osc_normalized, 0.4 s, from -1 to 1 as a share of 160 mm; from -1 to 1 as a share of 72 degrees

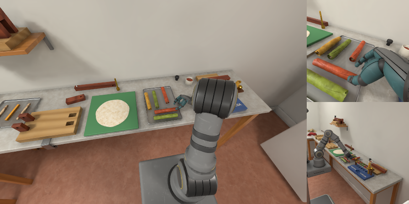R 443 -70 51, -1 59 -81, 100 1 0, 17, tips 13 18 105, 13 60 106, 6 36 62. Base. Head -10 50. Camera 15 145 630, 63 -11 -77, -17 -99 0

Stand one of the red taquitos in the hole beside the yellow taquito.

[0.002, 0.064, -0.146, 0.001, 0.000, -0.007, 0.57, 0.000, 0.000, 0.000, 0.000, 0.000, 0.000, 0.000, 0.000, 0.000, 0.000, 0.000, 0.000, 0.000, 0.000]
